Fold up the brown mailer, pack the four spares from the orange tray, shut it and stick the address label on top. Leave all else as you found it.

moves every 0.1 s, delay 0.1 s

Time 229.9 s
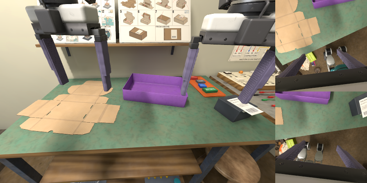C533 R549539305500600500597500476128e596486248 L463535312500600500597500476128e401487274 E514533

hold
R500498500 L500498500
R500493500e500493500 L500493500e500493500
R500486500e500485500 L500486500e500485500
R500480500e500480500 L500480500e500480500
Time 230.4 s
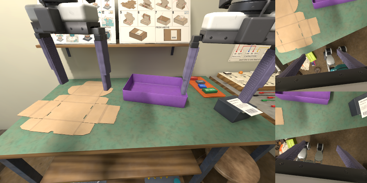C533 R549539305500600500597500476128e595486248 L463535312500600500597500476128e401487274 E514533

R500475500e499479500 L500475500e501478499
R500475500e499479500 L500475500e501478499
R500479500e500479500 L500479500e500480500
R500480500e500479500 L500480500e500480500
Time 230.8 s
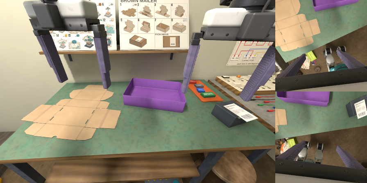C533 R549537305500600500597500477128e595485248 L463534312500600500597500476128e402486274 E514533

R500480500e500480500 L500480500e500480500
R500480500e500480500 L500480500e500480500
R500480500e500480500 L500480500e500480500
R500480500e500480500 L500481500e500480500
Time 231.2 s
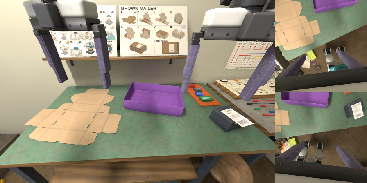C533 R549537305500600500597500477128e595485248 L463534312500600500597500476128e402486274 E514533

R500481500e500480500 L500481500e500480500
R500481500e500480500 L500481500e500480500
R500484500e501481500 L500483500e499481501
R500490500e502485500 L500490500e498485501
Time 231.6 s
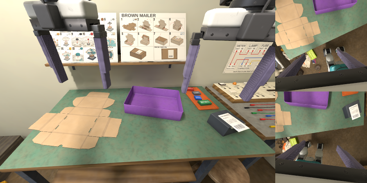C533 R548538305500600500597500477128e595485248 L463534312500600500597500476128e402486274 E514533

L500497500
hold
hold
hold
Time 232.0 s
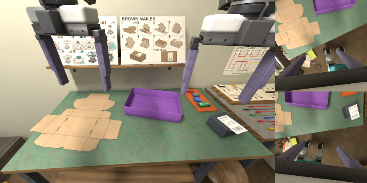C533 R549539305500600500597500476128e596486248 L463536312500600500597500476128e401487274 E514533

hold
B500500501
B500500505
B500500511
B500500519
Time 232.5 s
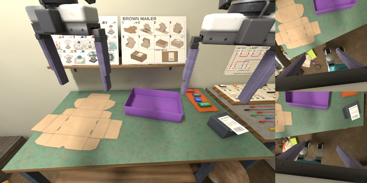C533 R549539305500600500597500476128e595486248 L463535312500600500597500476128e401487274 E514533

B500500527
R499499500 B500500534
B500500540
R499500500 L499499500 B500500546
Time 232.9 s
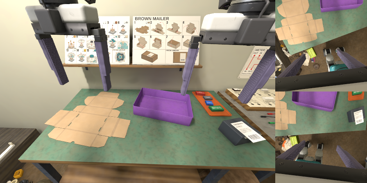C533 R548539305500600500597500477128e595486248 L463535312500600500597500476128e401487274 E514533

B500500552
B500500558
B500500563
L499500499 B500500567
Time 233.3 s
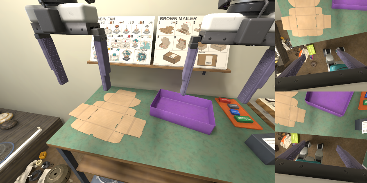C533 R548539305500600500597500477128e595486248 L463535312500600500597500476128e401487274 E514533

B500500571
B500500574
L500500500 B500500577
B500500580
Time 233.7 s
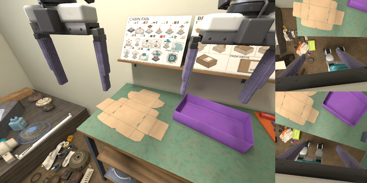C533 R548539305500600500597500477128e595486248 L463535312500600500597500476128e401487274 E514533

R499500501 B500500581
B500500581
B500500581
B500500581
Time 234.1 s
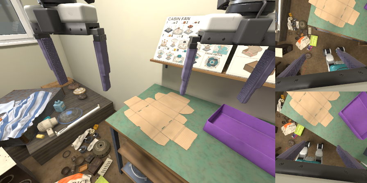C533 R548539305500600500597500477128e595486248 L463535312501600500597499476128e401487274 E514533

B500500580
B500500578
B500500576
B500500572
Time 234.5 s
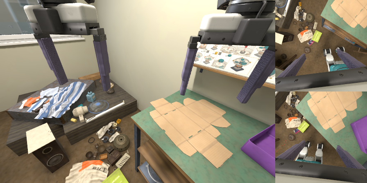C533 R548539305500600500597500477128e595486248 L463535312501600500597499476128e401487274 E514533

B500500568
R501499499 B500500564
B500500560
B500500554
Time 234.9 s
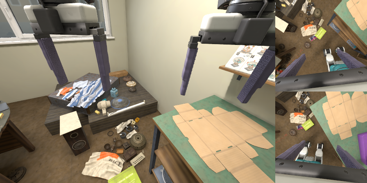C533 R548539305500600500597500476128e595486248 L463535312501600500597499476128e401487274 E514533

B500500548
L501500500 B500500542
B500500536
B500500529
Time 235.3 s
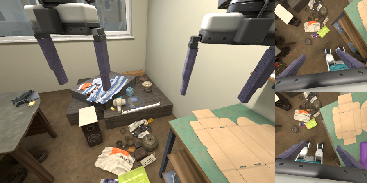C533 R548539305500600500597500477128e595486248 L463535312500600500597500476128e401487274 E514533

B500500522
R501500500 B500500514
L501500500 B500500507
B505500502
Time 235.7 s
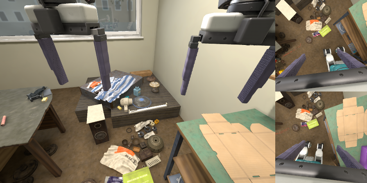C533 R548539305500600500597500476128e595486248 L463535312500600500597500476128e401487274 E514533

B517500500
R501501501 B532500500
B545500500
B552500500
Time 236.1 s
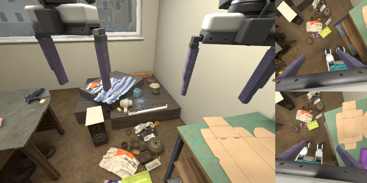C533 R549539305500600500597500476128e596486248 L463535312500600500597500476128e401487274 E514533

B554500500
L500500500 B551500500
B542500500
B528500500
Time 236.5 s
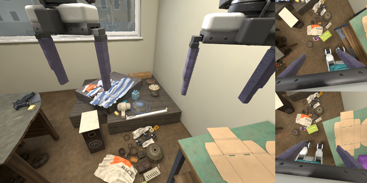C533 R549539305500600500597500476128e595486247 L463536312500600500597500476128e401487274 E514533

B512500500
B501500497
B498500490
B499500480
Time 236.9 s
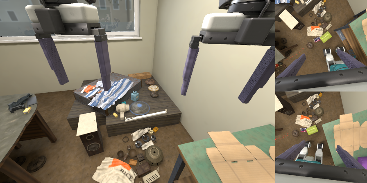C533 R549539305500600500597500477128e596486248 L464535312500600500597500476128e402487275 E514533

B500500471
L501500501 B501500463
R501500499 B501500456
L501500500 B500500449
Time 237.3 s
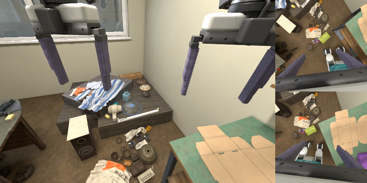C533 R549539305500600500597500476128e596486248 L464535312500600500597500476128e402487274 E514533

B500500442
B500500436
B500500431
B500500427
